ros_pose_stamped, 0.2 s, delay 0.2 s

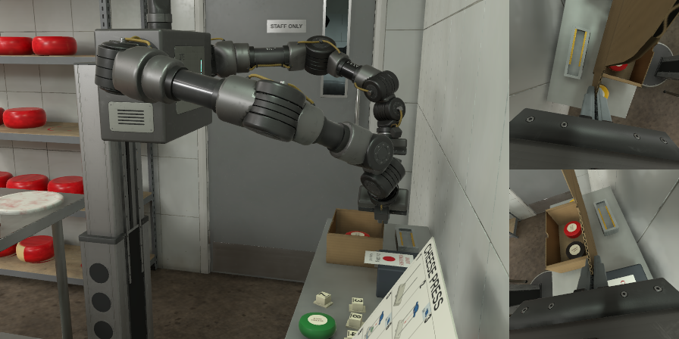R 650 -41 156, 5 71 -70, 100 -7 0, 2. L 656 258 185, 1 -25 -97, -100 -3 0, 2. Base. Camera 623 -1281 571, -23 94 -24, 97 24 0
right_pose: {position: {x: 0.6501, y: -0.0407, z: 0.1561}, orientation: {x: -0.674, y: -0.628, z: -0.283, w: 0.265}}
right_gripper: {position: 0.0024}
left_pose: {position: {x: 0.6560, y: 0.2578, z: 0.1850}, orientation: {x: 0.713, y: -0.689, z: 0.092, w: 0.090}}
left_gripper: {position: 0.0022}
base: {forward: 0.0000, left: 0.0000, turn_left: 0.000}

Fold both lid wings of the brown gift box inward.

right_pose: {position: {x: 0.6348, y: -0.0369, z: 0.1558}, orientation: {x: -0.755, y: -0.526, z: -0.320, w: 0.226}}
right_gripper: {position: 0.0004}
left_pose: {position: {x: 0.6439, y: 0.2557, z: 0.1848}, orientation: {x: 0.802, y: -0.583, z: 0.108, w: 0.077}}
left_gripper: {position: 0.0003}
base: {forward: 0.0001, left: 0.0000, turn_left: 0.000}
